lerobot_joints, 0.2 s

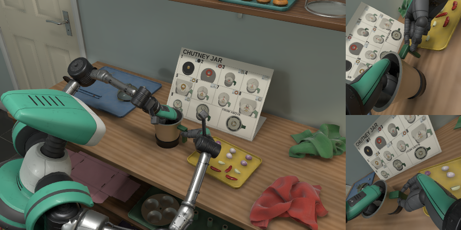R joints 104 45 -56 91 110 -61 57, 637 -36 93, -35 85 -41, 93 25 -28, 9, tips 15 30 124, 16 64 125, 6 45 63, -10 43 56, -22 42 51. L joints 151 31 -102 105 83 -82 65, 598 53 53, 1 16 -99, -100 9 0, 16, tips 16 -25 124, 15 -69 125, 6 -44 65, -10 -41 57, -21 -40 52. Torso joints 36. Base. Camera 160 -889 878, 36 73 -58, 90 -44 0
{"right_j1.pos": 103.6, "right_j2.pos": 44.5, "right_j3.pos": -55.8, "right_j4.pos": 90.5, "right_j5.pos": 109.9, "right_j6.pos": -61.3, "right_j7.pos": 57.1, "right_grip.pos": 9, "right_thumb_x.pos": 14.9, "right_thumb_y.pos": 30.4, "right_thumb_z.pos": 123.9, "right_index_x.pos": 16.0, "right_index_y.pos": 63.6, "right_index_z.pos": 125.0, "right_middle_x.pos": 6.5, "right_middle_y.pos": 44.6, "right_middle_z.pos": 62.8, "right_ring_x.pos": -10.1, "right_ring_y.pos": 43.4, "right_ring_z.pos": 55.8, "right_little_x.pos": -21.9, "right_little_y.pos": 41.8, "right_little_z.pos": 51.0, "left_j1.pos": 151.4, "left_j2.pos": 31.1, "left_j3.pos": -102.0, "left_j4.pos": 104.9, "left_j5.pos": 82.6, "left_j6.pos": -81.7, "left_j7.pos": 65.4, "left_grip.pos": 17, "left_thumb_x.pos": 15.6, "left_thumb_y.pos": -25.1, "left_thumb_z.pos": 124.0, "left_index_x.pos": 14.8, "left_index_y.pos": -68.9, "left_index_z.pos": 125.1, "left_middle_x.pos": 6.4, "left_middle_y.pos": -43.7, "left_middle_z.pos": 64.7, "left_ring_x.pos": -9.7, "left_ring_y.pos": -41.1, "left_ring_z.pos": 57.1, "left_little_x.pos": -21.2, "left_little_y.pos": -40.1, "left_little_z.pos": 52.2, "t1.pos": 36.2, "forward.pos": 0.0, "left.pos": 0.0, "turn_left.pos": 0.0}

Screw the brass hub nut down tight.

{"right_j1.pos": 103.5, "right_j2.pos": 44.5, "right_j3.pos": -55.8, "right_j4.pos": 90.5, "right_j5.pos": 109.9, "right_j6.pos": -61.3, "right_j7.pos": 57.0, "right_grip.pos": 0, "right_thumb_x.pos": 17.6, "right_thumb_y.pos": 42.6, "right_thumb_z.pos": 120.9, "right_index_x.pos": 16.8, "right_index_y.pos": 52.0, "right_index_z.pos": 121.5, "right_middle_x.pos": 6.5, "right_middle_y.pos": 44.6, "right_middle_z.pos": 62.8, "right_ring_x.pos": -10.2, "right_ring_y.pos": 43.6, "right_ring_z.pos": 55.6, "right_little_x.pos": -21.5, "right_little_y.pos": 41.9, "right_little_z.pos": 51.2, "left_j1.pos": 148.8, "left_j2.pos": 37.6, "left_j3.pos": -99.7, "left_j4.pos": 107.6, "left_j5.pos": 84.8, "left_j6.pos": -71.7, "left_j7.pos": 46.1, "left_grip.pos": 1, "left_thumb_x.pos": 15.7, "left_thumb_y.pos": -36.3, "left_thumb_z.pos": 121.5, "left_index_x.pos": 16.9, "left_index_y.pos": -56.8, "left_index_z.pos": 122.0, "left_middle_x.pos": 6.4, "left_middle_y.pos": -44.7, "left_middle_z.pos": 63.0, "left_ring_x.pos": -9.8, "left_ring_y.pos": -41.3, "left_ring_z.pos": 56.7, "left_little_x.pos": -20.7, "left_little_y.pos": -40.2, "left_little_z.pos": 52.1, "t1.pos": 36.8, "forward.pos": -0.1, "left.pos": -0.1, "turn_left.pos": 0.0}
